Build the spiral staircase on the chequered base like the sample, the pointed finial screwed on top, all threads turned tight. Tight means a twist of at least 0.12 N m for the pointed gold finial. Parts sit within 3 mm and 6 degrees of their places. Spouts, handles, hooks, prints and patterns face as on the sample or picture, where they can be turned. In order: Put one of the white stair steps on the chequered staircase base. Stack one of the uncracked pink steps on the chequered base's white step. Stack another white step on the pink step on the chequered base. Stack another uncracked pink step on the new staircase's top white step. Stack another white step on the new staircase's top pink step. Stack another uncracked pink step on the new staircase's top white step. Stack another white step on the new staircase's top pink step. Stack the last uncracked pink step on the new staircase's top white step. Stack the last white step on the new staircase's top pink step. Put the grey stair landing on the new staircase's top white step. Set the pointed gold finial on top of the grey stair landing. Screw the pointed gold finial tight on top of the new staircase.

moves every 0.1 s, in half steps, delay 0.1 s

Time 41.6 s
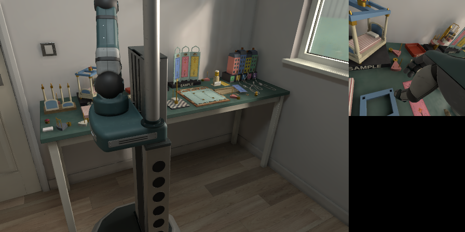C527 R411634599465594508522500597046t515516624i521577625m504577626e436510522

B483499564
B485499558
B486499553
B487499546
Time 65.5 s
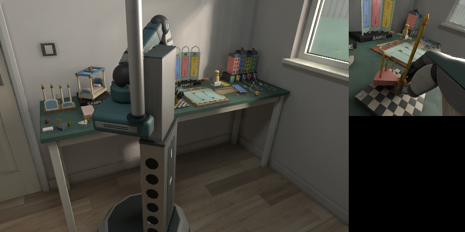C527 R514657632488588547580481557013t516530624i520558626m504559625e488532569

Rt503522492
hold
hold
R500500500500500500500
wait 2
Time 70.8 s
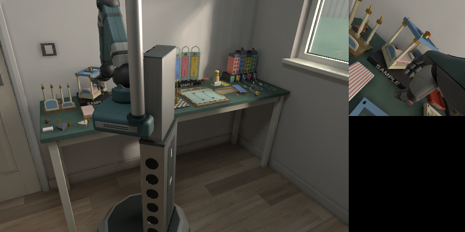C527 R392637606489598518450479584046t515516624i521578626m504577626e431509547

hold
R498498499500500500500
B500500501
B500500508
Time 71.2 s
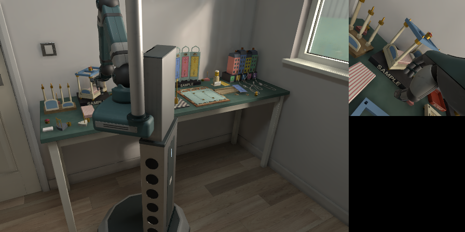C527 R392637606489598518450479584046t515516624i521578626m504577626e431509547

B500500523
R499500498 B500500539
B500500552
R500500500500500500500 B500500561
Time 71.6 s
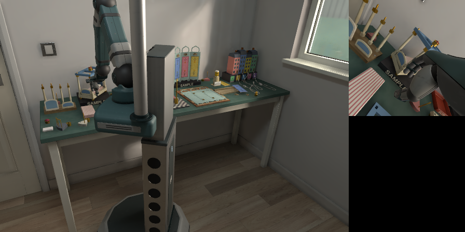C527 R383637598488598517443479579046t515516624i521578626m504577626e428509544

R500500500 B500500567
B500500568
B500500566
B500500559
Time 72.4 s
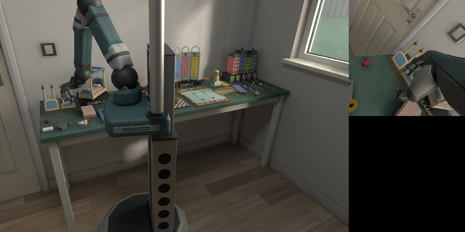C527 R357637564483598512420479556046t515516624i521578626m504577626e417509528

R500500503 B491500504
B480500510
B469500518
B460499524
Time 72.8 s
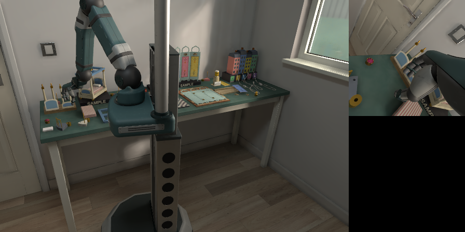C527 R361638563483598512418479554046t515516624i521578626m504577626e420509527

R501500498 B451499529
B444498532
R503498500 B439498536
B436498537
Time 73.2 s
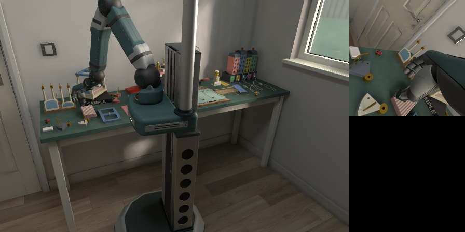C527 R377637558482598510414479546046t515516624i521578626m504577626e438510528

B435498538
B435498538
B438498537
B442498534
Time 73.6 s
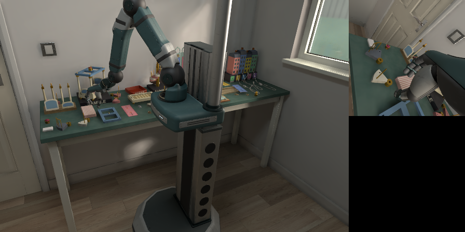C527 R400637555481598508409479535046t515516624i521578626m504577626e464509532

B448498531
B455498525
B465499520
B475499513
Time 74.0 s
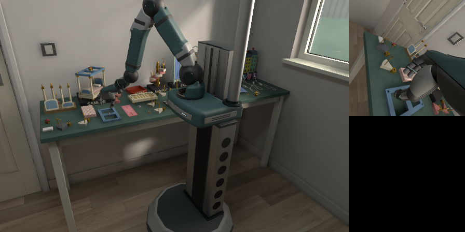C527 R417637553480598506406479527046t515516624i521578626m504577626e483509537

R497502499 B486499508
hold
hold
hold
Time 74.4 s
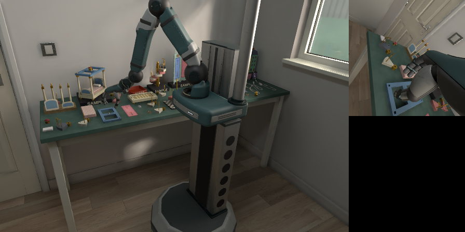C527 R421637554480598505405479525046t515516624i521578626m504577626e490509539

hold
hold
hold
R481500504 B500500500
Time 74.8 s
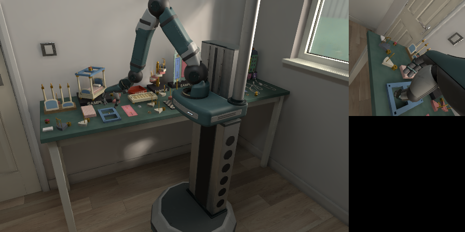C527 R420637554480598505405479525046t515516624i521578626m504577626e489509539

R464500510
R449500516
R437500519
R425500522
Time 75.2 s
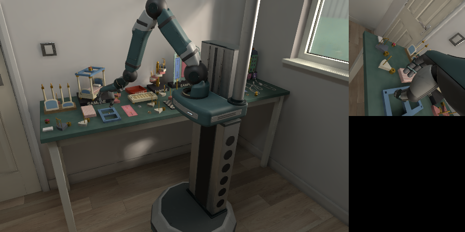C527 R412637556480598505405479525046t515516624i521578626m504577626e487511540

R417500524
R412500527500502500500
R410500529
R414500528
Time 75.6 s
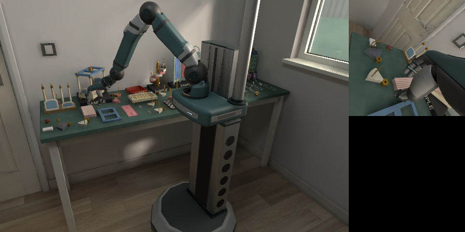C527 R393638562481598505405480526046t515516624i521578626m504577626e479517542

R422498526
R433498521
R445500517
R457500514
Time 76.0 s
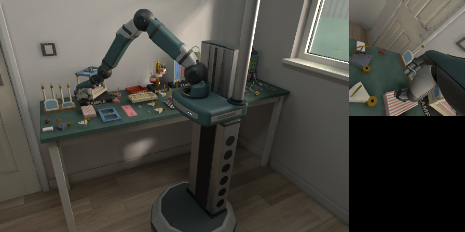C527 R376637567481598505406480526046t515516624i521578626m504577626e472525544

R468500510
R484498505
hold
hold
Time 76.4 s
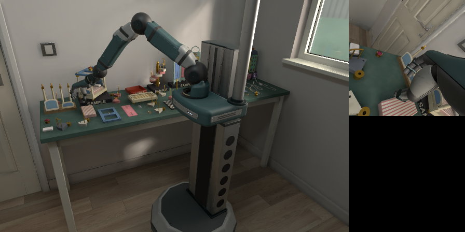C527 R371637569481598506406480526046t515516624i521578626m504577626e469529545

R500500500
R500504500
R499518498
R497536495
R496550493
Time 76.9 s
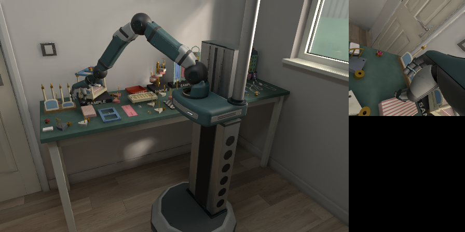C527 R371639569480598506406480526046t515516624i521578626m504577626e468530545

R497560490500498500500
R497566490
R496564493
R498556497
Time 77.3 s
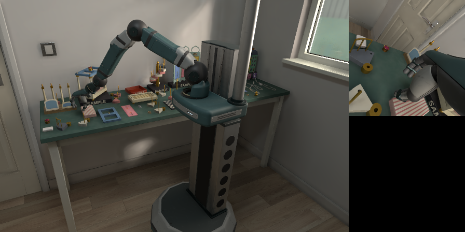C527 R370652567480598505405480525046t515516624i521578626m504577626e463538546

R501546497
R502536499
R502524499
R505512497
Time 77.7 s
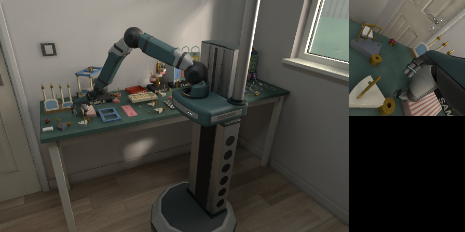C527 R370662566480598505405480525046t515516624i521578626m504577626e459546547

R509504492500498500500
R513500490
R513500490
R513500490
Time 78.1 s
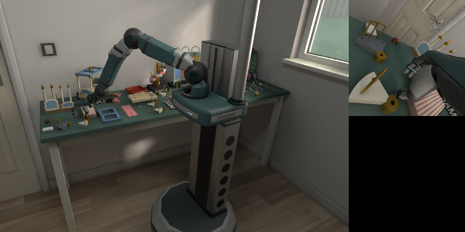C527 R371664565480598505405480524046t515516624i521578626m504577626e459546546

R513500490500498500500
R513498490
R513500490
R512500488500498500500
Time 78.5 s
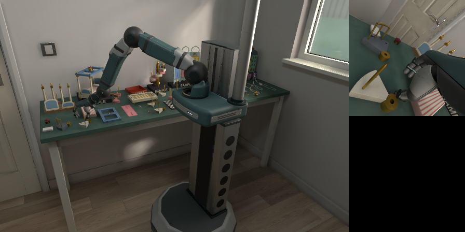C527 R374664563480598505405479523046t515517624i521578626m504577626e460544546

R512500488
R513500490
R509500492
R506500494
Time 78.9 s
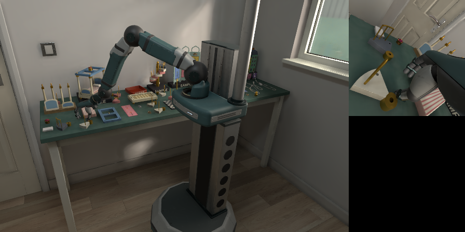C527 R377664561480598505405479522046t515517624i521578626m504577626e460543545

hold
hold
hold
R500480500
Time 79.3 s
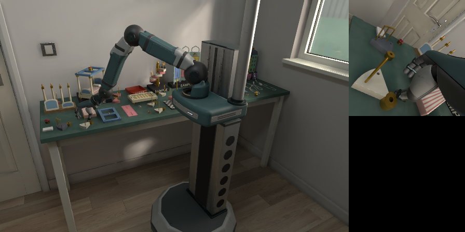C527 R378664560480598505405479522046t515517624i521578626m504577626e460543544

R500458500
R502438499
R502424499
R503414498497502499500
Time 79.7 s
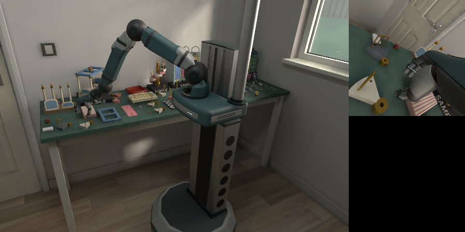C527 R378653560480598505405479522046t515517624i521578626m504577626e464536544

R508412498492506498500
R515442493483514499500
R523476491476522498500
R524494490473524498500
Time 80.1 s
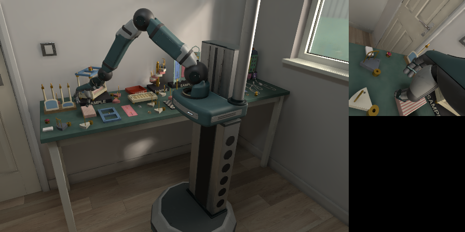C527 R380639558480598497407482532046t515517624i521578626m504577626e472525542

R526496489473524498500
R526498489476524498500
R523498491477522497500
R519498493480520498500
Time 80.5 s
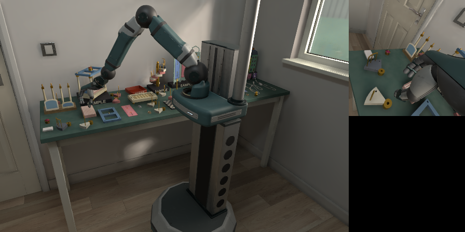C527 R386638555480596482414492551046t515517624i521578626m504577626e475521541

R517498494483518499500
R514498496487514498500
R508498498492510498500
hold
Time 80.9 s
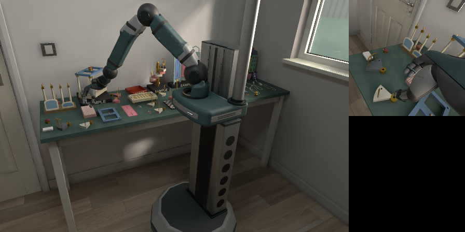C527 R389637554478594473421499562046t515517624i521578626m504577626e477519541

hold
R500500500500500500500
hold
R500504500
R500516500
R500530500
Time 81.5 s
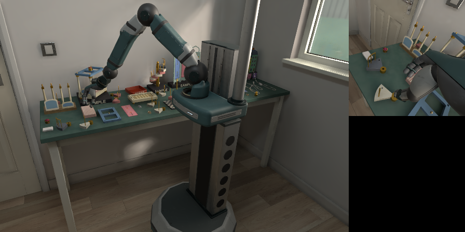C527 R389638554478594472422500562046t515517624i521578626m504577626e477519541

R500540500
R500548500
R500556500
R500560500
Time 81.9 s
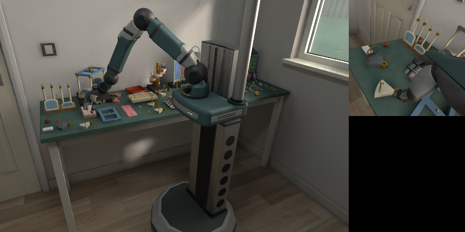C527 R389647554478594472422500562046t515517624i521578626m504577626e472524542

R500556500
R500548500
R500540500
R501534502
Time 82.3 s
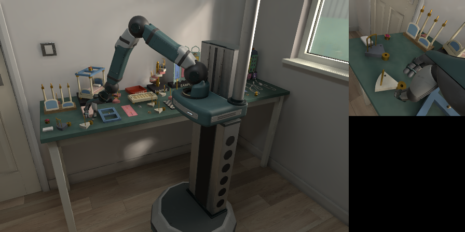C527 R389659554478594472422500562046t515517624i521578626m504577626e466533543

R501526502
R500516500
R500508500
hold
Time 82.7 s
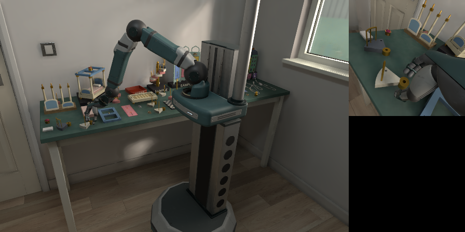C527 R389664554478594472422500562046t515517624i521578626m504577626e463537544

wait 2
Rt500505500i500494500m500495500
hold
Rt500505500i500494500m500495500
Rt500504500i500494500m500495500
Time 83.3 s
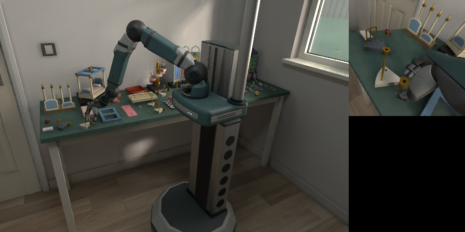C527 R389665554478594472422500562039t515520624i521573626m504574626e463537544

Rt500504500i500494500m500495500
Rt500504500i500494500m500495500
Rt500504500i500494500m500494500
Rt500505500i500494500m500495500
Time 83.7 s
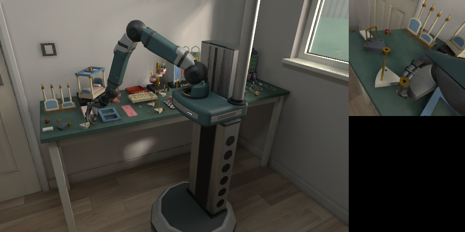C527 R389665554478594472422500562028t515524624i521567626m504568626e463537544

Rt500505500i500493500m500494500
Rt500500499i500498500m500494500
Rt500500499m500494499
Rt501511497i500492497m500498498
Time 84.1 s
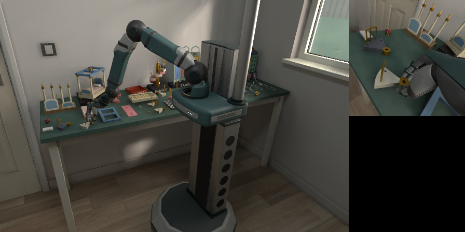C527 R389664554478594472422500562021t515526625i521562626m504562626e463537544

Rt502520495i500487496m500497498
Rt502521495
Rt501518495m500495498
Ri499488496
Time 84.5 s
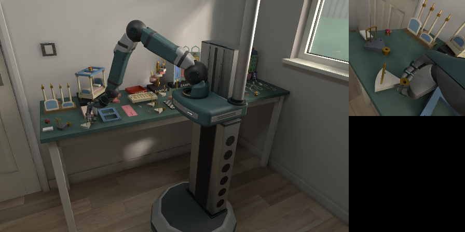C527 R389665554478594472422500562018t515528624i522560626m504562625e463537544

hold
Rt502517495m500494497
hold
R500492500t503518495i499487495
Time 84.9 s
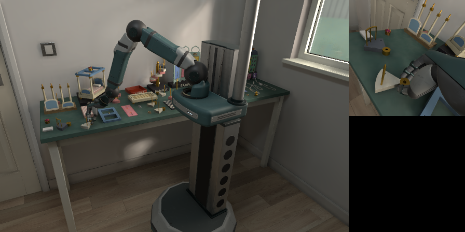C527 R389665554478594472422500562017t514529624i522560626m504562625e463537544

R500480500t503519495
R501466502
R503452505t503520494i498487495m500493498
R513448522500506500500
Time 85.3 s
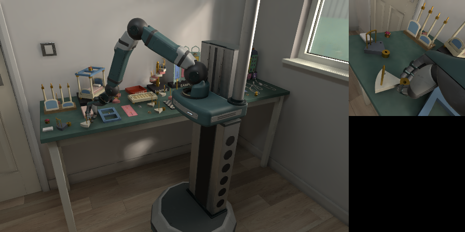C527 R389660554478594472422500562017t515528624i522559626m504562625e465534544

R524452548500510500500t503521493
R537462569500514500500m501493497
R546468580500518500500t504523492i499485494
R552470583500520500500m501492496
